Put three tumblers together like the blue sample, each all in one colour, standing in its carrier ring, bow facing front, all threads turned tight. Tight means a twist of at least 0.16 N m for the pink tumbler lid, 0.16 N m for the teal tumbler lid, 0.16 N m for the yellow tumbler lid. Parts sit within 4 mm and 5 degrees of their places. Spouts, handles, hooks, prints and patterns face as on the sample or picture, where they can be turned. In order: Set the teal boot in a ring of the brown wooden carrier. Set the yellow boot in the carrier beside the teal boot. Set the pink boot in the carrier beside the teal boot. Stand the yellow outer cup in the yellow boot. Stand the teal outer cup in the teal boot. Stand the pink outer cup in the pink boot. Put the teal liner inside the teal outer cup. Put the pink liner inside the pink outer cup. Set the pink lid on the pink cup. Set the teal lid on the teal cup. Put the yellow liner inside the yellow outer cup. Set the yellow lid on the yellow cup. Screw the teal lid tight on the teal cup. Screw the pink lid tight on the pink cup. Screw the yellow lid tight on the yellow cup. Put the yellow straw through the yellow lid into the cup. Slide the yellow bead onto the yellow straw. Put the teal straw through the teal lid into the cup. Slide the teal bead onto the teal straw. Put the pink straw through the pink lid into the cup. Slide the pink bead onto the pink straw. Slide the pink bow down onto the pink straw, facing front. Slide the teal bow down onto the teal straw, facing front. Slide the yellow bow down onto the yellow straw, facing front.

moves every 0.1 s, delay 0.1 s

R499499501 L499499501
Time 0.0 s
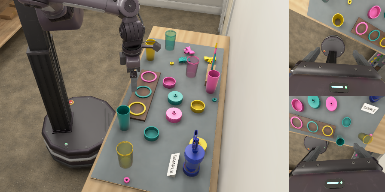C545 R495689459500600500511500401110e421601462 L487695573500600500511500401110e445585628

R499497501 L499498501
R498494501e502495500 L499494501e501495498
R498488501e502489499 L498488501e502489498
R498482501e503483499 L498483501e502484498
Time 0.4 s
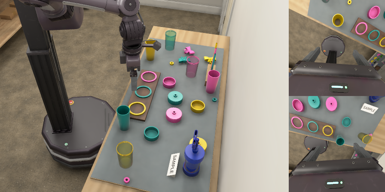C545 R495687459500600500511500401110e421600462 L488693573500600500511500401110e445584628

R499478501e503480500 L498479501e501481499
R499474501e502478501 L499474501e499479499
R499475501e502478501 L499475501e499479499
R498476501e502479501 L499477501e500480499
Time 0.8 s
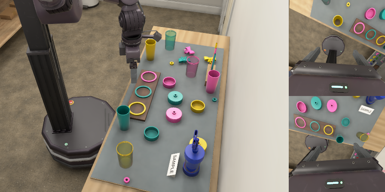C545 R495677459500600500511500401110e421592462 L487683573500600500511500401110e444575629

R498479501e502481500 L499480501e502481498
R499480501e503481499 L499480501e502481498
R499479501e503480500 L499480501e502481498
R499480501e503480500 L499480501e502481498
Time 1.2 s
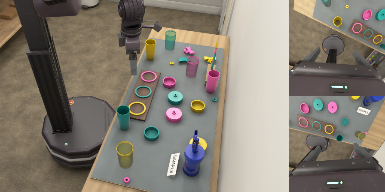C545 R495668459500600500511500401110e421582462 L487674573500600500511500401110e444566629

R498480502e502480500 L498480501e501481498
R498479502e502480500 L498479501e501481498
R498479501e503481499 L498480501e502481498
R499478501e503480500 L499479501e501480498
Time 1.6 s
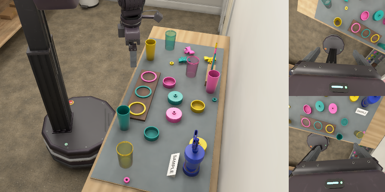C545 R495659459500600500511500401110e421573462 L487665573500600500511500401110e444557629

R499479501e503480500 L499479501e501481498
R498480501e503481500 L499480501e502482498
R498480501e502481499 L498481501e502482498
R499479501e503481500 L498480502e502481498
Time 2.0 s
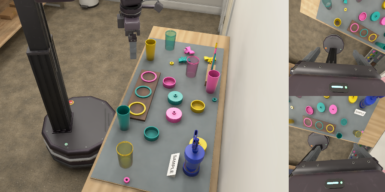C545 R495651459500600500511500401110e421564462 L487656573500600500511500401110e444548629

R499480501e503480500 L499480502e502481498
R498481501e503481499 L499481501e502481498
R498485501e503483498 L499485501e504483496
R498490502e503488498 L498490501e504488497
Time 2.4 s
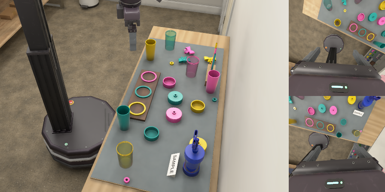C545 R495642459500600500511500401110e421556462 L487648573500600500511500401110e444539629

hold
R499498501
hold
hold
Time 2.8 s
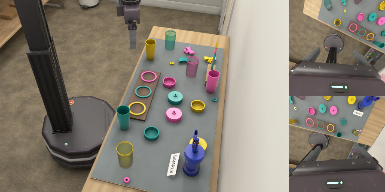C545 R495641459500600500511500401110e421553462 L487646573500600500511500401110e445536628

hold
hold
B503495494
L499499501 B507485485
B512475474
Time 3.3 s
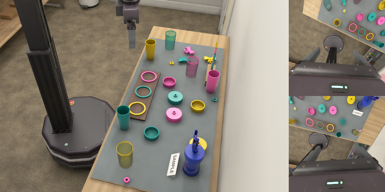C545 R494640458500600500510500401110e421553461 L488646571500600500510500401110e446536627

B517466465
B520459457
B522454453
B522452450
